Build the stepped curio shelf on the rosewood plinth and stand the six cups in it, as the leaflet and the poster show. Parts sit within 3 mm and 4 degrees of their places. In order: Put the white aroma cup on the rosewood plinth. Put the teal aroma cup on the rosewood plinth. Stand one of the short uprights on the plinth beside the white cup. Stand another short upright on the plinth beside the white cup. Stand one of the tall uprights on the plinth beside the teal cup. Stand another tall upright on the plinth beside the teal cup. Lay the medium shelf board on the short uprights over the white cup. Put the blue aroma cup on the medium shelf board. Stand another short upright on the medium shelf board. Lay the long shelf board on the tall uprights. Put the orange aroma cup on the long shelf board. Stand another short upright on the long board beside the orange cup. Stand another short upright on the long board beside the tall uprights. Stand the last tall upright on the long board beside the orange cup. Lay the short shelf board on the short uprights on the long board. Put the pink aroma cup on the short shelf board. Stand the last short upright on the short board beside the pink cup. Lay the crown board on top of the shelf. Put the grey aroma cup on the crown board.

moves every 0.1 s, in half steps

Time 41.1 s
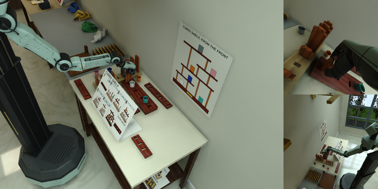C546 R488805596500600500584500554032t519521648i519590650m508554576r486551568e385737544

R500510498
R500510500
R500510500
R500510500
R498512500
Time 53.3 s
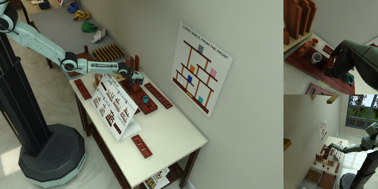C546 R503809572501600500584500554032t519521648i520590650m508554576r486552567e398729536

hold
R500502500t501514498i501486498
Rt500503500i500497500
Rt500499500i500501500
hold
Rt500499500
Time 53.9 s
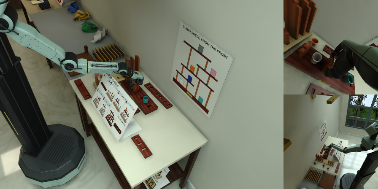C546 R503809572500600500584500554035t519519649i520592650m508554576r486552567e399729536

R500500500t500499500i501500500
Rt500496500i500503500
Rt500493500i500508500m500499505r500498504
Rt501491500i500511500m500500507r500497507
Rt501492500i500509500m500500507r500497508
Rm500500507r500499507
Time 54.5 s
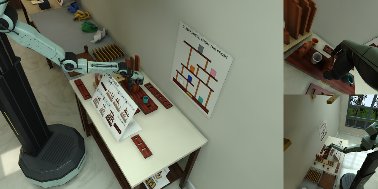C546 R503809572500600500584500554049t520510649i520603650m508554582r486549574e398729536

Rm500499506r500500505
R500492500m500499505
R500472500r500500502
R500454500
R497446504500504500500
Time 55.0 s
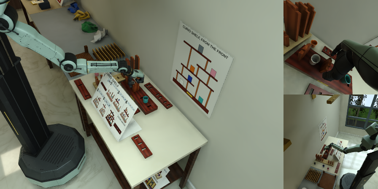C546 R503804572501600500584499554051t520508649i520605650m508552589r486549579e397730535

R494446511500510502500
R492444523499520504500
R491444533499528504500
R486450540501534504500
R485454542501536504500
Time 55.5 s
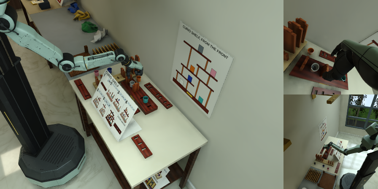C546 R500789579498600501594501535051t520508649i520605650m508552589r486549580e392733540

R488456541499536504500
R488458541499536504500
R487458543499536504500
R485458542499536504500
R485460542501536504500
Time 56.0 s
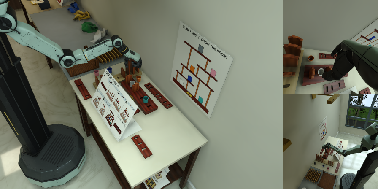C546 R496777591496600502600504500051t520508649i520605650m508552589r486549580e391731549

R485460542501536504500
R485460542499536504500
R487460543499536504500
R485460542499536506500
R486458540499536506500
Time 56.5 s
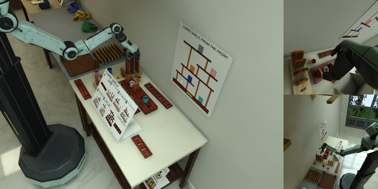C546 R492766603494600506594508466051t520508649i520605650m508552589r486549580e394724561

R486460540499536504500
R485460542501536504500
R486458540501536504500
R486458540499536504500
R485460542499536504500
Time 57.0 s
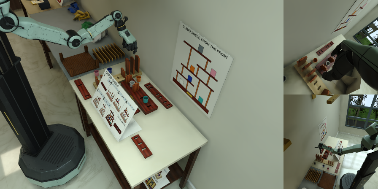C546 R488754614493599509575511435051t520508649i520605650m508552589r486549580e399710574

R486460540501534504500
R486462536501532504500
R489468531499528504500
R492476523499520504500
R496484514502512502500
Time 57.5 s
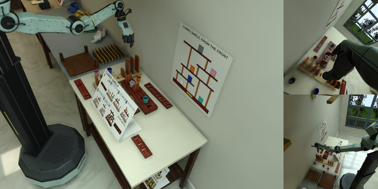C546 R485745624493599511554514417051t520508649i520605650m508552589r486549580e404692584

hold
hold
R500498498500500500500
hold
R500502500
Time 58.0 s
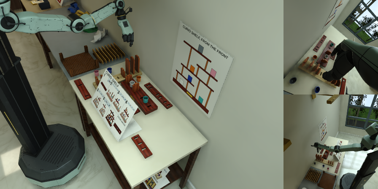C546 R485744624493599512552514416051t520508649i520605650m508552589r486549580e404690585

R500510500e500508500
R500520500e500522500
R500532500e500536500
R500544500e500542500
R500552500e500542500
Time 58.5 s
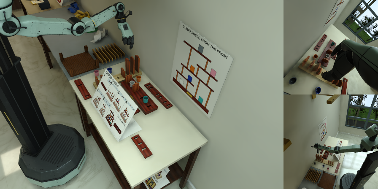C546 R485752624493599512552514416051t520508649i520605650m508552589r486549580e404697585

R500548500e500540500
R500540500e500540500
R498538500e500540500
R498536500e500538500
R500536500e500536500
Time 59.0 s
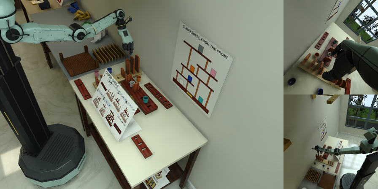C546 R485764624493599512552514416051t520508649i520605650m508552589r486549580e404708585

R500534500e500536500
R500536498e500536500
R500534498e500534500
R500532500e500534500
R500534500e500536502
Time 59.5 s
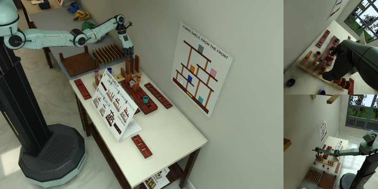C546 R485774624493599512552514416051t520508649i520605650m508552589r486549580e404718585

R500536500e500538500
R500536500e500538500
R500528500e500536500
R500516500e500528500
hold
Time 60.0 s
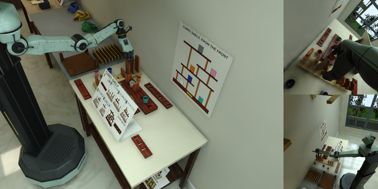C546 R485782624493599512552514416051t520508649i520605650m508552589r486549580e404727585

hold
hold
hold
R498516498t500502500i500499500
R498532498t500505500i500496500
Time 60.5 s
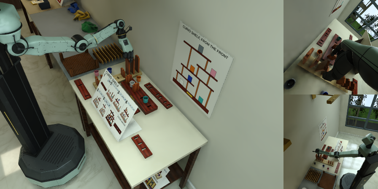C546 R485783624493599512552514416051t520508649i520605650m508552589r486549580e404728585

R498540498498502500500t500508500i500492500
R500538500t500510500i500490500
R500530500500500500500t500511500i500489500
R500522500t500510500i500489500
R500512500t500504500i500494500
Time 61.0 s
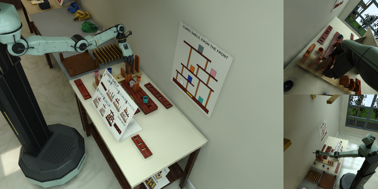C546 R484792624493599511551514415033t520520649i520592650m508552589r486549580e404728585

Rt500505499i500494499m500500499r500500499
Rt501513498i502487498m500500496r500500496
Rt501520496i502481496
Rt501519497m500500496r500500496
Rt501521496i502479496m500500496r500500497
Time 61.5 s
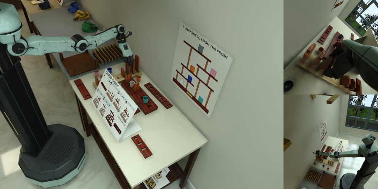C546 R484793624493599511551513415031t520521648i519591650m508552585r486549575e404728585

Ri503479496m500500496r500500497
Rm500500496r500501497
Rm500500496r500501497
hold
R500496500m500500497r500501497
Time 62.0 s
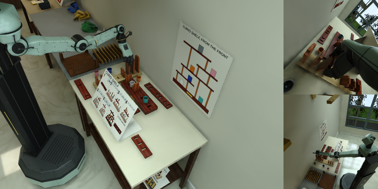C546 R484793624493599511551513415031t520521648i520591650m508553579r486550571e404728585

R500478500
R500454498m500501498r500501498
R503428496500496500500
R506412489500492500500
R510408477500486500500
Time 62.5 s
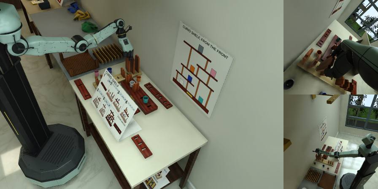C546 R485778623493599511554513417032t520521648i520591650m508554576r486551568e404729584

R516416464500478502500
R519432454500470502500
R522448447500466500500
R525464445500466500500
R525476445500464502500
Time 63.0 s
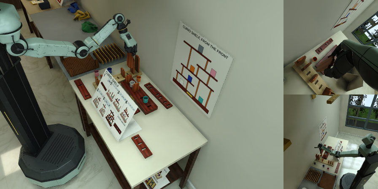C546 R490761610490599509575514435032t520521648i520591650m508554576r486551568e407735576

R524480447500464500500
R525484445500466500500
R525486445500466500500
R523490445500464500500
R522494447500464500500
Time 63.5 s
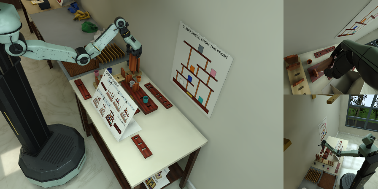C546 R497756595487599505592514464032t520521648i520591650m508554576r486551568e411741565

R524500447500464500500
R524506447500464500500
R522510447500466500500
R523514445502466500500
R523518445502466500500
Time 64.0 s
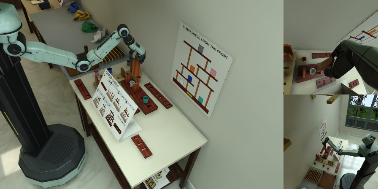C546 R504759580486599500599514498032t520521648i520591650m508554576r486551568e414744552

R525522445500464500500
R524526447500464500500
R522528447502466500500
R523532445502466498500
R523540445502464498500
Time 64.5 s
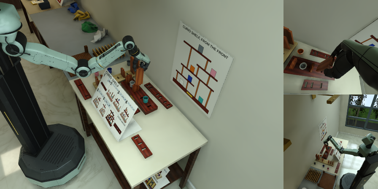C546 R510766565487599495594514532032t520521648i520591650m508554576r486551568e417745539

R522548447500466500500
R519558454500472500500
R513562468500480500500
R507554481500488498500
R503536492
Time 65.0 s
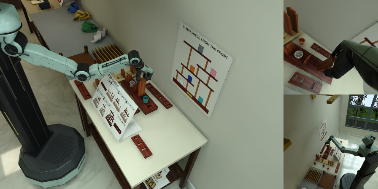C546 R515782554488599492584515553032t520521648i520591650m508554576r486551568e417746531

R500518498
R498504500500500500500
hold
hold
hold
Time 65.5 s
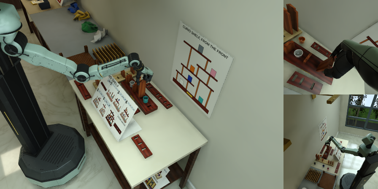C546 R515784554488599492583514553032t520521648i520591650m508554576r486551568e417747531

hold
R500504500
R500508498502500498500
R501510496
R501510496500500498500
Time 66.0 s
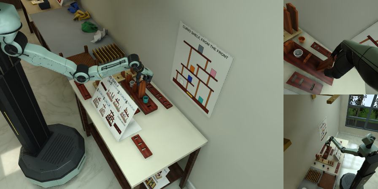C546 R515786554489599493583513553032t520521648i520591650m508554576r486551568e416748530

R500510498
R498510500
R498510500
R500512500
R500510498
